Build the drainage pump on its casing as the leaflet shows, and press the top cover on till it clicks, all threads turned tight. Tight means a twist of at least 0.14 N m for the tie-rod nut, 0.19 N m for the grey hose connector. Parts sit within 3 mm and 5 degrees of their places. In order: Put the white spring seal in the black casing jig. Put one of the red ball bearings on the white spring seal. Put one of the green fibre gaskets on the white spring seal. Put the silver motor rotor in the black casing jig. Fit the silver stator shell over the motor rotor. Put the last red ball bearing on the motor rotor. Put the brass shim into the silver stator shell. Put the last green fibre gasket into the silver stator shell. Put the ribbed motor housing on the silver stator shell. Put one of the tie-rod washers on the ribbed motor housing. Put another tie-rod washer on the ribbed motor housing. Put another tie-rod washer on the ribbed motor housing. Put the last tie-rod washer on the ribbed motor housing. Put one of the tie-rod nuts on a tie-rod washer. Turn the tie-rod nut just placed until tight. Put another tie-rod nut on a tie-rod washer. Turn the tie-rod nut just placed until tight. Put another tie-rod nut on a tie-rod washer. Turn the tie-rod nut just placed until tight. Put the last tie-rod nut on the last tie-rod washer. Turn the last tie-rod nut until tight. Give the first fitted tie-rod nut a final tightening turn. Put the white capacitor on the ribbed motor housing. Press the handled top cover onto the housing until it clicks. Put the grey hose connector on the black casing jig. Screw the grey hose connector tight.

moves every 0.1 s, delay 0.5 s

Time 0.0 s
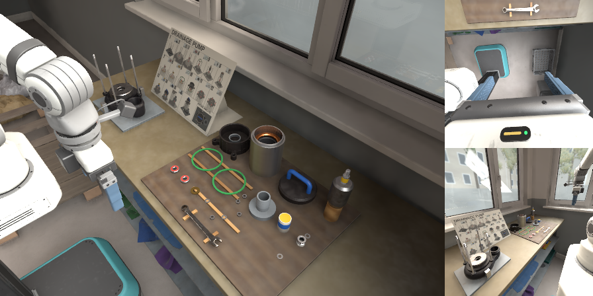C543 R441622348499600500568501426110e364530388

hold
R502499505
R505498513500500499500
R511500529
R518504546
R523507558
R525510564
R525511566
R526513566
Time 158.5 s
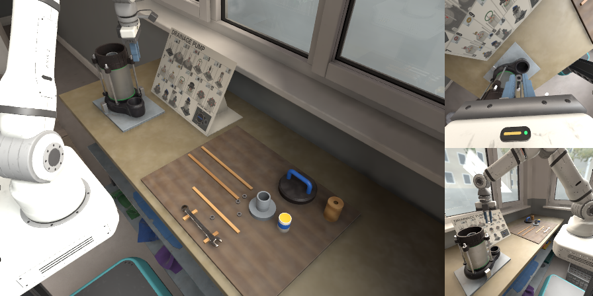C543 R419639522500600500501500400015e405545438

R498500503501500500500
hold
hold
hold
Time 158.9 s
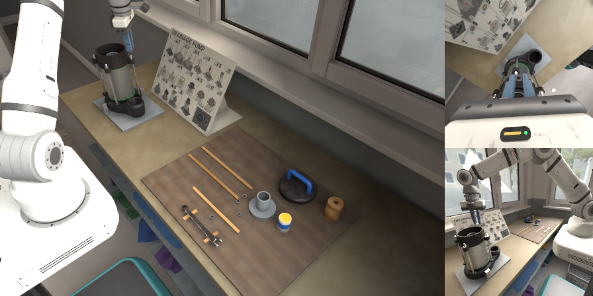C543 R413637532500600499495499400015e403551444

R500505500
R500511500
R500515500
R500516500
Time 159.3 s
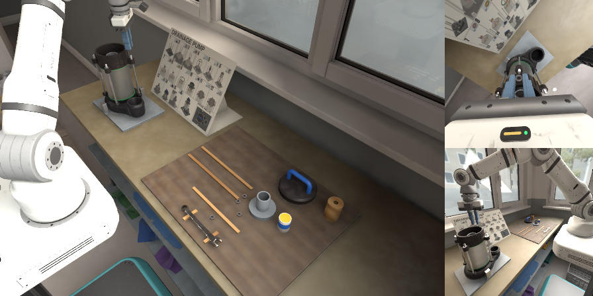C543 R412637533500600500495500400015e403551444

R500513500
R499509499
R499504500
R500501500
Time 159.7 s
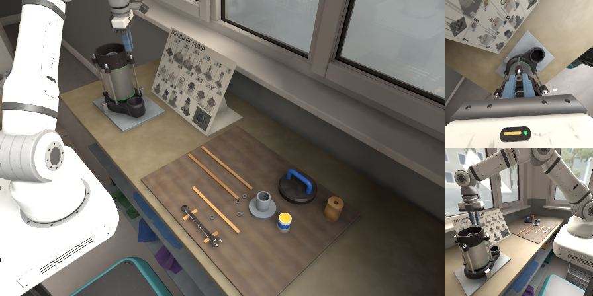C543 R412640533500600500495500400015e403552445

hold
hold
R500503500
R500506500
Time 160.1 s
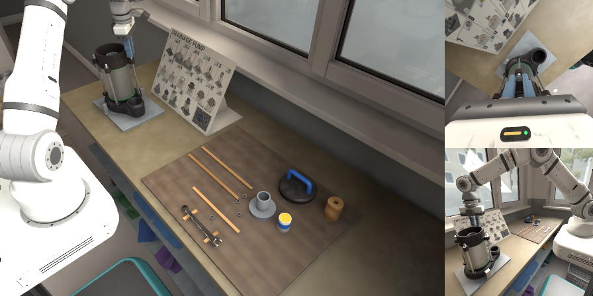C543 R412645533500600500495500400015e403553446

R500508500
R500507500500500500510
R500503500500500500506
hold
hold
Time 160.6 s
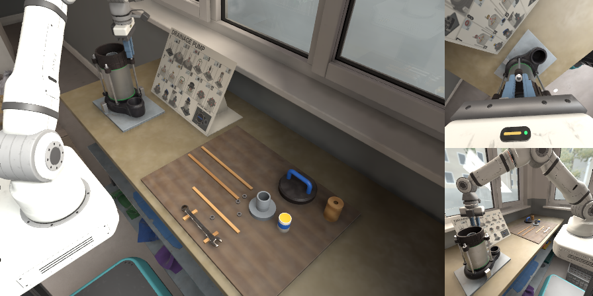C543 R412646533500600500495500400016e403554446

hold
hold
R500492499
R501483498
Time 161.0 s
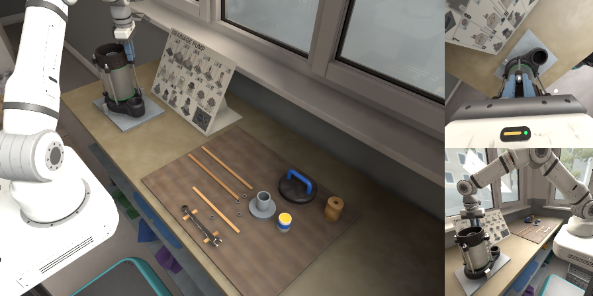C543 R412648533500600500495500400018e403554447

R506477491500497500500
R513477483500493500500
R524484469500489500500
R532493458500484500500
R536502452500482500500
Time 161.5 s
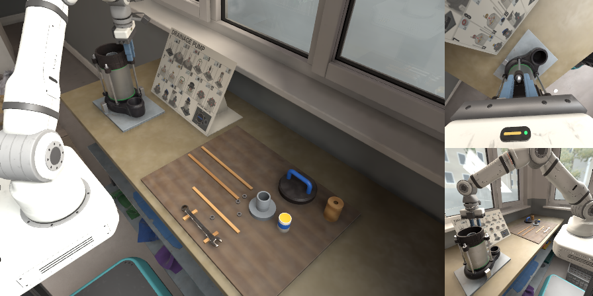C543 R412647533500600500495500400022e403554447

R536508451500481499500
R536513451499481499500
R537515452499481499500
R537516452499482500500
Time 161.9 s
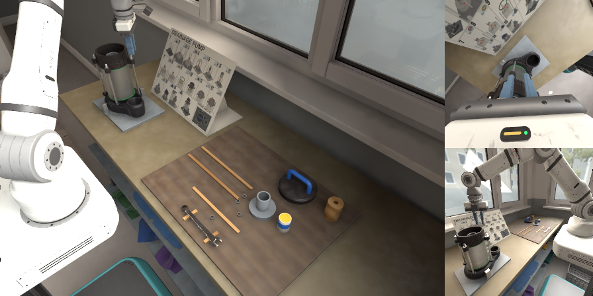C543 R420638523500600500508500400022e407543435

R536517452500482500500
R535518453500481499500
R536519453499481499500
R536520453499482499500
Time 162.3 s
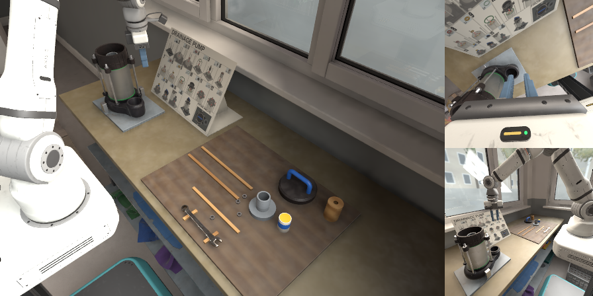C543 R433641505500600500532500405022e411537426

R536521453499482499500
R535521453500482499500
R535521453500482500500
R535522453499482500500
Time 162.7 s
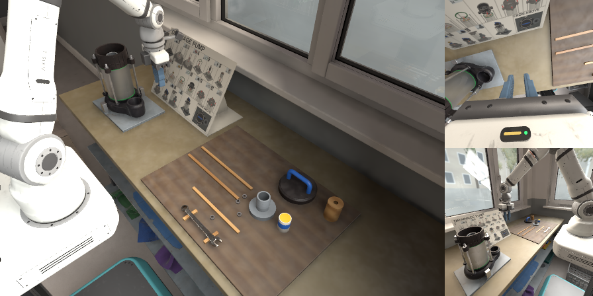C543 R448649484500600501557501418022e417533417

R536523454499482499500
R535524454499482499500
R535523453500481499500
R535524453500481499500
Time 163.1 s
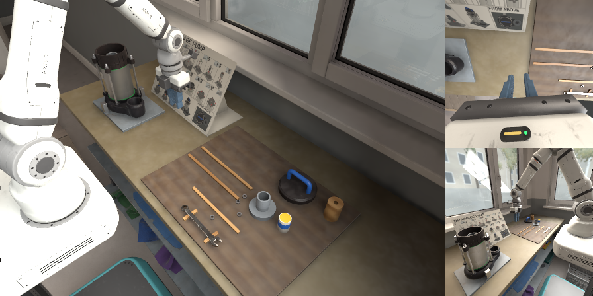C543 R465659461500600501579501439022e427532409

R535524454499482499500
R535525454499482499500
R536525454499482499500
R535526454499483499500
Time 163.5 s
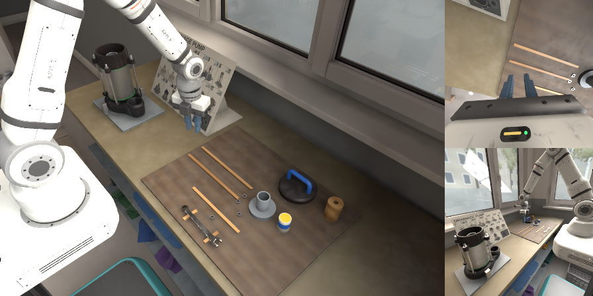C543 R478667443499600500591501459022e436535406

R534526456499483499500
R530523462500485499500
R525520468500487500500
R517515478499491500500
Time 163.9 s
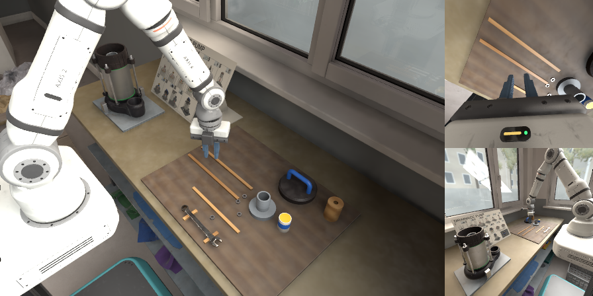C543 R493678423499600500599501485022e450540400

R510510487499495499500
R505504495
hold
R500500500500500500500
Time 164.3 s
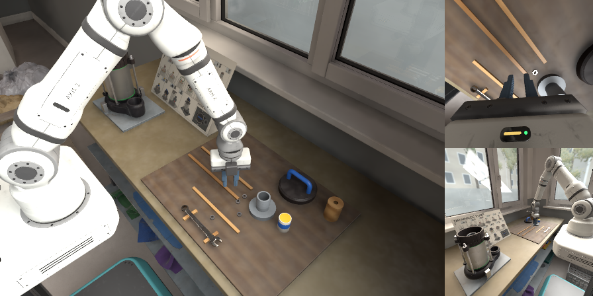C543 R508690403500600501599500512022e466550389

hold
hold
R500505500
R499511500500501500500
